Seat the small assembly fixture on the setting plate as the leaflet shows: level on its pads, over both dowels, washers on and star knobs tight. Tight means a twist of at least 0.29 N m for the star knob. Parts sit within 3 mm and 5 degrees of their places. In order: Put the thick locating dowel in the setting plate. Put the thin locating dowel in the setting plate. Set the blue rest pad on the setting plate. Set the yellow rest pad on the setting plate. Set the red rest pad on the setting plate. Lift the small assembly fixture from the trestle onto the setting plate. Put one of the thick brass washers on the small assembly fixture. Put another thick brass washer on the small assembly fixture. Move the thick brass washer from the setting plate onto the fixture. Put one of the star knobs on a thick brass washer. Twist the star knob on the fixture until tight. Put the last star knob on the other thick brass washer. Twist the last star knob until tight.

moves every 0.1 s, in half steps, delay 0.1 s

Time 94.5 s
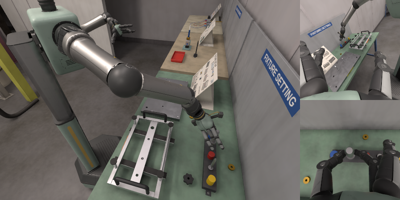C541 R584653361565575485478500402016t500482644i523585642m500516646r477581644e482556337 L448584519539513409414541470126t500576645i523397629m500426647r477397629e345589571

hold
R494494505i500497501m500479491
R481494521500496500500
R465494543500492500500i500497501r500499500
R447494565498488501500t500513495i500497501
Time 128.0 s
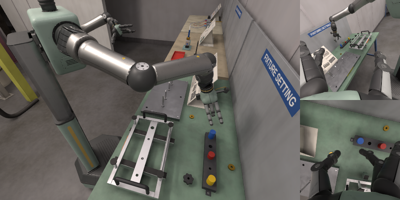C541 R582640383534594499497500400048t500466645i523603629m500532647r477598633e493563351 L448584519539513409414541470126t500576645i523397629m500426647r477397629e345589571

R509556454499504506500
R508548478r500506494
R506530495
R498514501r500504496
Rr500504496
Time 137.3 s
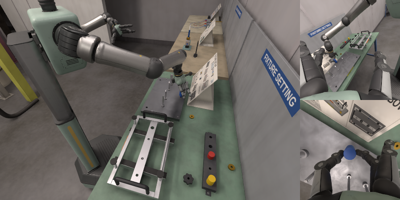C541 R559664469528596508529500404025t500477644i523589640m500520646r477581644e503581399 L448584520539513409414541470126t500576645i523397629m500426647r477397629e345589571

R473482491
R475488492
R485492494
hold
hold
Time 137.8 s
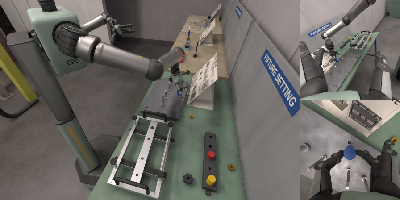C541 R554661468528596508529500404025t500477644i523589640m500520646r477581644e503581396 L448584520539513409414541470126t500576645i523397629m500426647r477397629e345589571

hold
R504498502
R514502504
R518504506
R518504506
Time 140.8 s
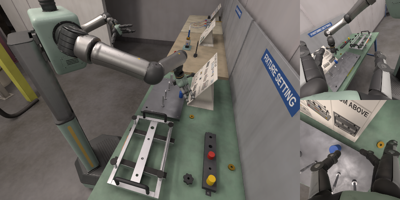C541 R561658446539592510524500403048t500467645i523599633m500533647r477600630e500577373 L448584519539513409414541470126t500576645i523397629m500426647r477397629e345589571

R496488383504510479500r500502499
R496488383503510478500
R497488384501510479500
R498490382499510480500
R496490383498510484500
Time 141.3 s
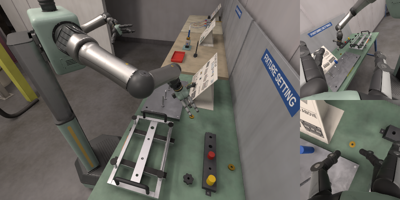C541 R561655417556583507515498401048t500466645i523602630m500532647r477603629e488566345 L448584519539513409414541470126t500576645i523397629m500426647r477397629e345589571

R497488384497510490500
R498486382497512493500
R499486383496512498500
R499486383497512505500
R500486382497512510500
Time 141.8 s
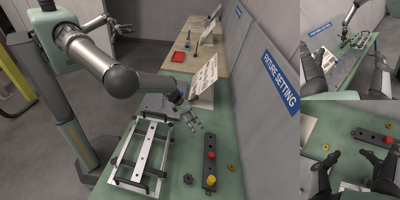C541 R562652384561579498505494400048t500466645i523602630m500532647r477602629e478552332 L448584519539513409414541470126t500576645i523397629m500426647r477397629e345589571

R500488385498510514500
R499486383499510518500
R499484383503510520500
R500484382505510522500
R499486383505510522500
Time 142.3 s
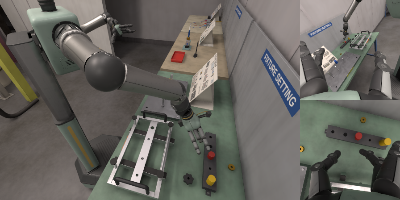C541 R562649351548588493496494400048t500466645i523602630m500532647r477602629e472542328 L448584519539513409414541470126t500576645i523397629m500426647r477397629e345589571

R500486382505510519500
R500484382507508515500e498510497
R501488389507508512500e508518504
R504512409505506509500
R507538438502504506500
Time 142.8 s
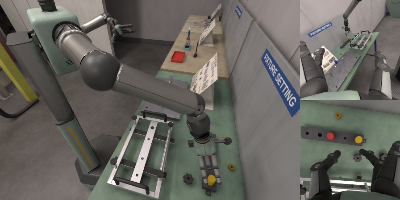C541 R563647320533594496488500401048t500466645i523602630m500532647r477602629e473545329 L448584519539513409414541470126t500576645i523397629m500426647r477397629e345589571

R508540471
R505528491
R500512500
hold
R496496501
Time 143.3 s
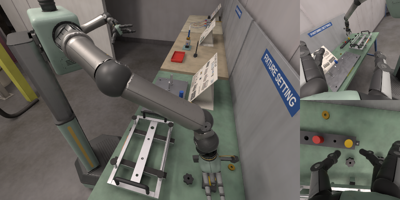C541 R565655314531595496487500401048t500466645i523602630m500532647r477602629e476550331 L448584519539513409414541470126t500576645i523397629m500426647r477397629e345589571

hold
hold
hold
R497498502
hold
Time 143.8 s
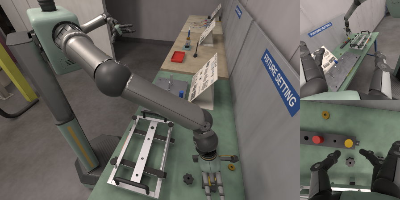C541 R565655314531595496487500401048t500466645i523602630m500532647r477602629e477551331 L448584519539513409414541470126t500576645i523397629m500426647r477397629e345589571

hold
hold
hold
R504522502
R511548504
R515558503
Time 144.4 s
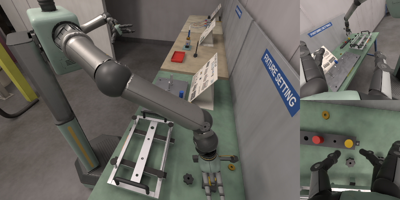C541 R566661314531595496487500401048t500466645i523602630m500532647r477602629e479555334 L448584519539513409414541470126t500576645i523397629m500426647r477397629e345589571

R517554502t500502500m500498500
R512544503t500505500m500494500
R507530499t500508500m500491500
R502514499t500510500m500494500
Rt500505500m500494500
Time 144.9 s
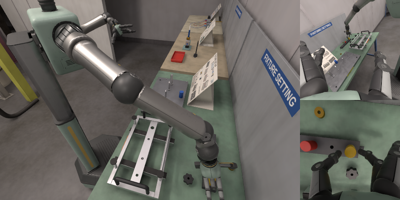C541 R570672314531595496487500401037t500471645i523602630m500526647r477602629e484566341 L448584519539513409414541470126t500576645i523397629m500426647r477397629e345589571

R496498501t500505500m500495500
R496498501i500501499m500495499
Rt500507498i500499501m500487496r500498502
Rt500512496i500495504m500479492r500495505
Rt500513495i500493506m500478491r500492506
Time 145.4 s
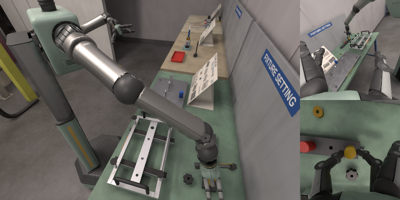C541 R570672314531595496487500401026t500477645i523600632m500521646r477601631e484567341 L448584519539513409414541470126t500576645i523397629m500426647r477397629e345589571

R497494502t500513495i500493506m500479492r500493506
R496484501t500512496i500494505m500481493r500494505
R497472500500500500500i500494504r500493505
R497464500
R496462501m500482494r500497502
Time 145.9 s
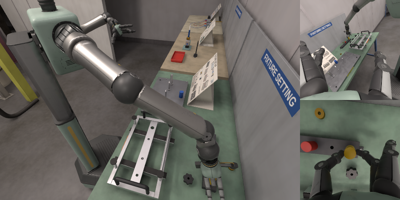C541 R570667314531595496487500401026t500477644i523587641m500521646r477586642e483563339 L448584519539513409414541470126t500576645i523397629m500426647r477397629e345589571

R496458501i500501499r500501499
R496462501
R497476500t500511497
Rm500483494
Rt500510497m500484494
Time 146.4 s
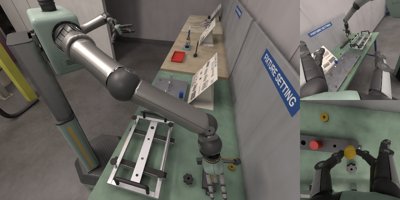C541 R570661314531595496487500401026t500477645i523584643m500521647r477584643e482559337 L448584519539513409414541470126t500576645i523397629m500426647r477397629e345589571

Rm500485495
R496494501t500509497
Rm500486495
R497490512
R503484536500498500500m500487496
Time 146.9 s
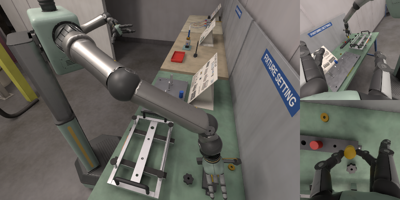C541 R570661316531595496487500401026t500477645i523584643m500521647r477584643e482559336 L448584519539513409414541470126t500576645i523397629m500426647r477397629e345589571

R507476563500496500500
R510470589500494500500
R515464606500494500500t500508498
R516462610498492501500
R513460615500492500500m500487496
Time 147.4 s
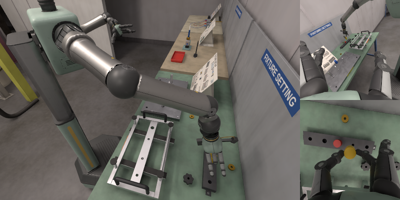C541 R575653343531595497494499400026t500477645i523584643m500521647r477584643e483557337 L448584519539513409414541470126t500576645i523397629m500426647r477397629e345589571

R507462615501492502500m500488496
R499464614501490502500t500507497m500489496
R490464616500488500500t500507498
R480464613500490500500m500490497
R471466611500490500500m500489497
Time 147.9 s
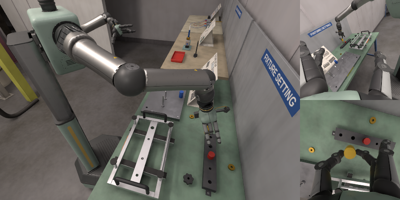C541 R574644371531595500502499400027t500477645i523584643m500521647r477584643e486558341 L448584519539513409414541470126t500576645i523397629m500426647r477397629e345589571

R461468611500488500500t500508497m500488496
R454470606500488500500
R446472605501488502500m500489496
R438476598501488502500
R431478596500488500500
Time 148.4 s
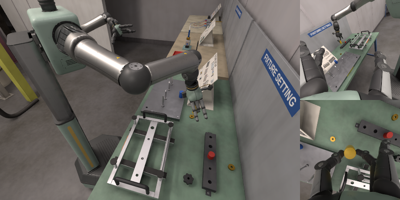C541 R559637403530595504514499401026t500477644i523584643m500521647r477584643e489560345 L448584519539513409414541470126t500576645i523397629m500426647r477397629e345589571

R424482594500488500500t500508498m500486496
R418488586500488500500t500509497m500485495e517510525
R412494578500488500500e517498522
R404502569500490500500m500486495e519488523
R398510561500490500500e520484525
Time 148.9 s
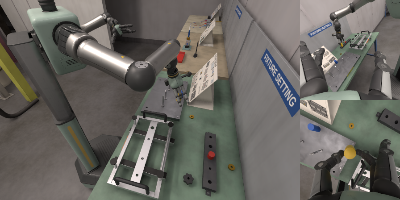C541 R538636424531595506524499403026t500477645i523584643m500521647r477584643e494560351 L448584519539513409414541470126t500576645i523397629m500426647r477397629e345589571

R393518549500488500500e518484526
R389526540500488500500e519488531
R390530532501490502500t500508498m500487496e519492536
R390532526501492502500e523490545
R388536526500492500500e536484564
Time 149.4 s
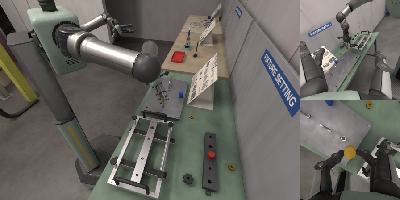C541 R508644435530595509533499406026t500477645i523584643m500521647r477584643e499557360 L448584519539513409414541470126t500576645i523397629m500426647r477397629e345589571

R391536523500492500500m500488496e539480587
R405546519500494500500e535494592
R438564512500496500500t500507498m500489497e520524566
R465564505
R486544498500498500500m500490497
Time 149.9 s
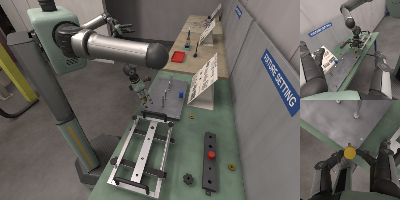C541 R487661440530595510537498407027t500477645i523584643m500521647r477584643e506559379 L448584520539513409414541470126t500576645i523397629m500426647r477397629e345589571

R496524495t500506498e493524495
Rm500491497e494514492
Ri500506496r500506496
Rt500505498m500492497
Ri500507496r500507496
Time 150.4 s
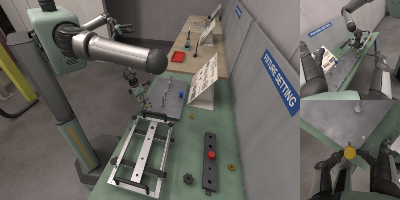C541 R487663439530595511538498407027t500477645i523586642m500521647r477586642e506562378 L448584520539513409414541470126t500576645i523397629m500426647r477397629e345589571

R501498502
R508500504t500508498m500489496r500504497
R515504506t500510497i500501499m500485495r500501499
R516504507t500511497i500499501m500484495r500498501
R512502506i500497502r500495503
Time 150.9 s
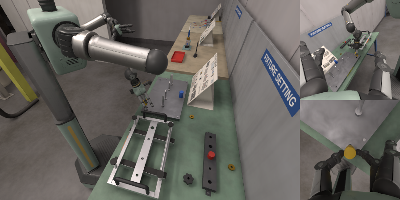C541 R490664441530595511538498407026t500477645i523590639m500521647r477589639e505563378 L448584519539513409414541470126t500576645i523397629m500426647r477397629e345589571

R507500502t500510497i500496502m500485495r500495503
R503500500500500500500t500509497i500498501m500486495r500495503
R500502500t500508498i500498501m500487496
R497506500t500507498i500497502m500488496
R497508500r500498501
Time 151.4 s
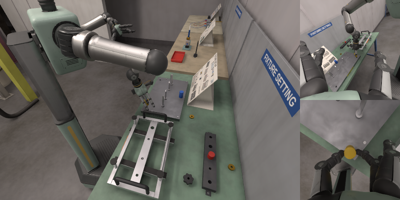C541 R491665442530595511538499407026t500477645i523586642m500521647r477584643e505563377 L448584519539513409414541470126t500576645i523397629m500426647r477397629e345589571

R499510498t500507498m500489497
R498512497i500499500m500490497
R498510497t500506498i500501499
Ri500501499
R499504498i500499500
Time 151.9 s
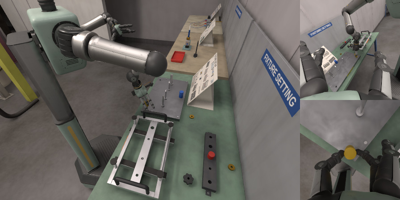C541 R491668441530595511538499407026t500477644i523584643m500522647r477582644e505565377 L448584519539513409414542470126t500576645i523397629m500426647r477397629e345589571

Rt500507498i500497501m500488496
Ri500496502m500487496r500499500
R496492498t500508498i500496502m500486496
R493476498m500485495r500499500
R487468493t500509497r500497501
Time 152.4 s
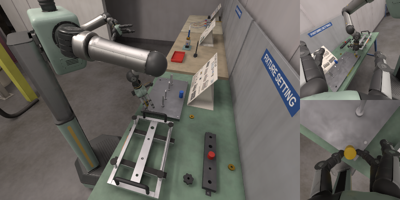C541 R491666441530595511538499407026t500477645i523579645m500521647r477581644e505564377 L448584520539513409414541470126t500576645i523397629m500426647r477397629e345589571

R474474487m500486495
R474486487t500508498i500499500m500487496r500497501
R485492494m500488496
hold
hold
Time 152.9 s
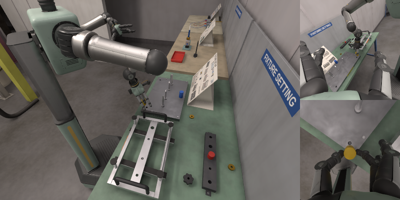C541 R487663439530595511538499407026t500477645i523578645m500521647r477577645e505563378 L448584520539513409414541470126t500576645i523397629m500426647r477397629e345589571

Rt500507498m500489497
Rm500490497
hold
R496496495t500506498i500501500m500491497r500501500
Ri500502499r500502499
Ri500503499r500503499
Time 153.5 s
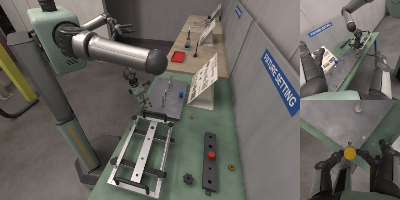C541 R487663439530595511538499407027t500477645i523579645m500521647r477578645e505563377 L448584519539513409414541470126t500576645i523397629m500426647r477397629e345589571

Rr500503499
hold
R500500500
R505504503498500501500
R512508506
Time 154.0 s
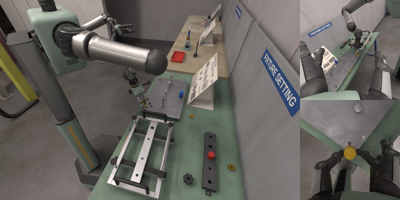C541 R487663439530595510538498407027t500477645i523581644m500521647r477581644e505563377 L448584520539513409414541470126t500576645i523397629m500426647r477397629e345589571

R516508507498500501500
R515508506497500500500
R509506505497500500500
R505504503
hold
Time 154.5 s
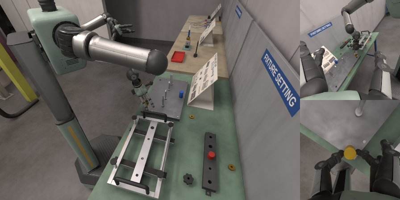C541 R491666441529595508538497408027t500477645i523581644m500521647r477581644e506564379 L448584520539513409414541470126t500576645i523397629m500426647r477397629e345589571

hold
hold
hold
R498498497
hold
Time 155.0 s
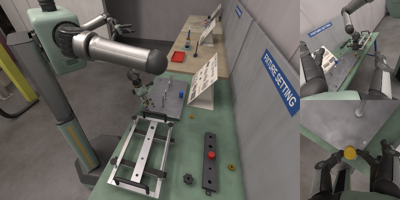C541 R491666441529595508538497408027t500477645i523581644m500521647r477581644e506564379 L448584520539513409414541470126t500576645i523397629m500426647r477397629e345589571

R498500497
R498504497
R499508498
R499512498
R497512500
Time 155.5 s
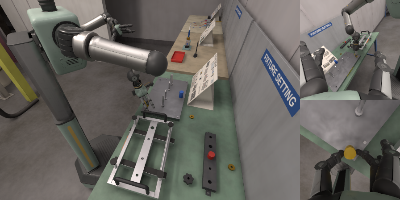C541 R491669441529595508538497408027t500477645i523581644m500521647r477581644e505565379 L448584520539513409414541470126t500576645i523397629m500426647r477397629e345589571

R497508500
hold
hold
hold
R499510498t500503499m500495499
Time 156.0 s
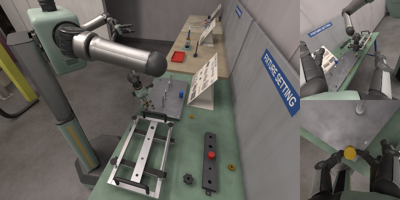C541 R491670441529595508538497408027t500477645i523581644m500521647r477581644e505566379 L448584520539513409414541470126t500576645i523397629m500426647r477397629e345589571

R499522498t500500499m500499500
R499516498t500499500m500501500
hold
Rt500499500m500501499
R497496500t500498500m500501500
R499478498t500495500i500501499m500505500r500501499
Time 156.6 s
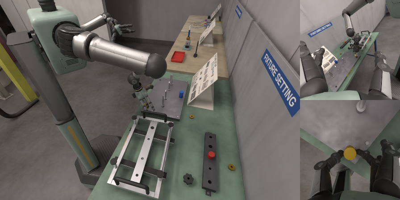C541 R491673441529595508538497407031t500475645i523581644m500523647r477581644e505568379 L448584520539513409414541470126t500576645i523397629m500426647r477397629e345589571

R502456499t500491500i500511493m500508500r500511494e506472501
R512440493500502500500i500514492m500508500r500514492
R530432486500506500500t500495500i500516489r500513491
R557430478498508501500i500511492r500510492
R579434470498510501500r500508493
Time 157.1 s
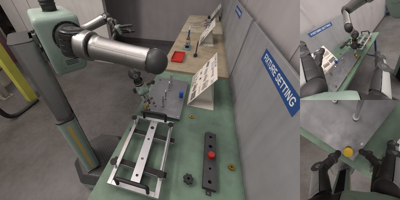C541 R496659439529595508535497407047t500467645i523597634m500531647r477594636e504558372 L448584520539513409414541470126t500576645i523397629m500426647r477397629e345589571

R591434466500512500500i500507494r500507494
R590438462500514500500i500504496r500507494
R588442453500516500500i500504496r500504496
R582448442502516499500r500504496
R576456429502518499500r500501499
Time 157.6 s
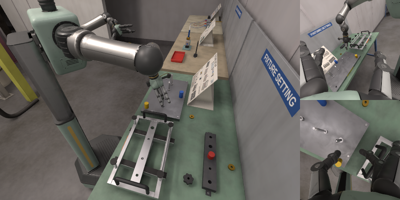C541 R521643428529596504523497403047t500467645i523601630m500532647r477601630e497550354 L448584519539513409414541470126t500576645i523397629m500426647r477397629e345589571

R571466415500518500500r500501499
R558480403500518500500
R550488396500518497500
R543496391500518497500
R539498392500516497500
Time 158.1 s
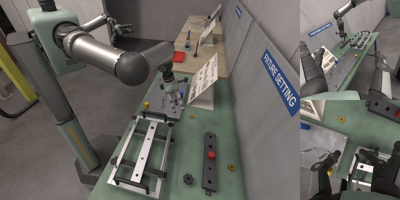C541 R539636403530595500507498400047t500467645i523602629m500532647r477602629e484551338 L448584519539513409414541470126t500576645i523397629m500426647r477397629e345589571

R540502393502516499500
R542504395502516499500
R548508397500516497500
R554514401499514498500
R557522405499514498500
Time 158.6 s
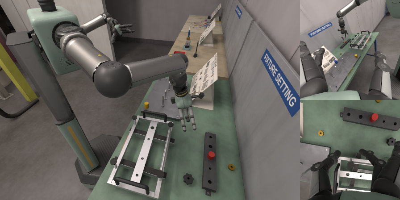C541 R552638374531595497492499400047t500467645i523602629m500532647r477602629e475551330 L448584519539513409414541470126t500576645i523397629m500426647r477397629e345589571

R562526412500514497500
R568530412500514497500
R566532419500512497500
R553544442500508497500
R540554463e540508537
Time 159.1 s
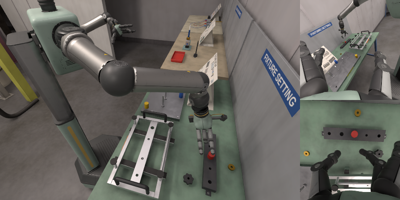C541 R570647350531595494480501402048t500467645i523602629m500532647r477602629e482553336 L448584519539513409414541470126t500576645i523397629m500426647r477397629e345589571

R520546484498502497500e531506529
R507528497e519504518
R498514501
hold
hold
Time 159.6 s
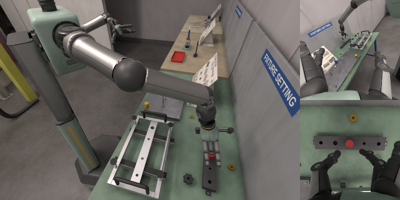C541 R575657346532595493478500402048t500467645i523602629m500532647r477602629e486554340 L448584519539513409414541470126t500576645i523397629m500426647r477397629e345589571

hold
R498498501
hold
R498506501
R503522500
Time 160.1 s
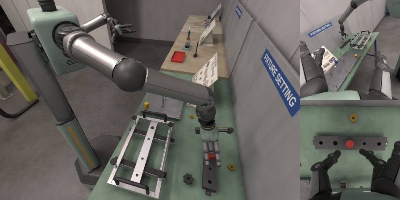C541 R575658346532595493478500402048t500467645i523602629m500532647r477602629e487554341 L448584519539513409414541470126t500576645i523397629m500426647r477397629e345589571

R507540499
R510550500
R509550498
R509540498
R507534499t500503500m500496500
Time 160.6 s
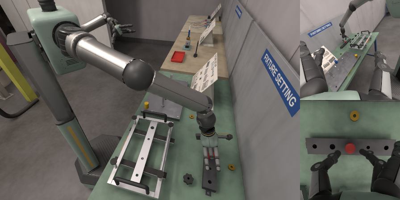C541 R579672346531595493478500402047t500467645i523602629m500532647r477602629e493560349 L448584519539513409414541470126t500576645i523397629m500426647r477397629e345589571

R504524499t500507500m500492500
R502514499t500510500m500489500
R500504500t500503500i500500501m500495499
Rt500508498i500497503m500488496r500496503
Rt500513496i500494505m500480493r500494505
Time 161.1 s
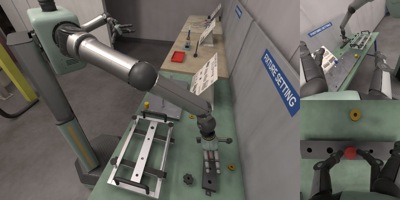C541 R579675346532595493478500402028t500475644i523601630m500521646r477600631e494562352 L448584519539513409414541470126t500576645i523397629m500426647r477397629e345589571

R497496500t500516495i500494505m500477491r500494505
Ri500494505r500494505
Rt500515495i500494505m500478492r500494505
Rt500515495i500493505r500493505
R498490501i500493505r500493504
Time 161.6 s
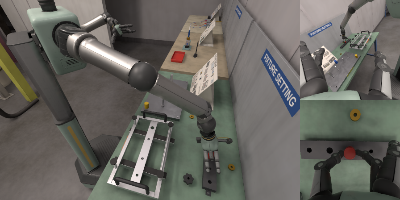C541 R579675345532595493478500402026t500477644i523593637m500520646r477592637e494563352 L448584519539513409414541470126t500576645i523397629m500426647r477397629e345589571

R498478501i500494504m500478491r500493504
R496468501i500494504r500493504
R496464501r500493504
R496462501r500493504
R497460500
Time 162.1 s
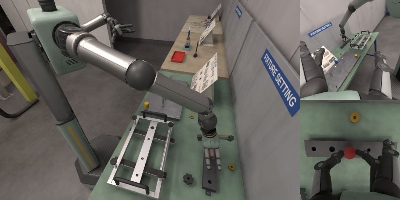C541 R579667345532595493478500402026t500477644i523585642m500520646r477581644e492559349 L448584519539513409414541470126t500576645i523397629m500426647r477397629e345589571

R498468501
hold
hold
hold
R496496501
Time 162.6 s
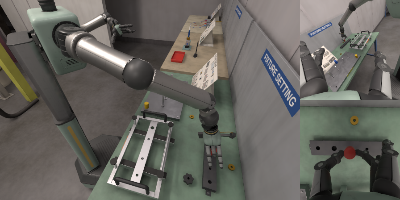C541 R580665346532595493478500402026t500477644i523585643m500520646r477579645e492557347 L448584519539513409414541470126t500576645i523397629m500426647r477397629e345589571

R493494503
R483484521
R471476541500498500500
R457464565500494500500
R445456582501492502500
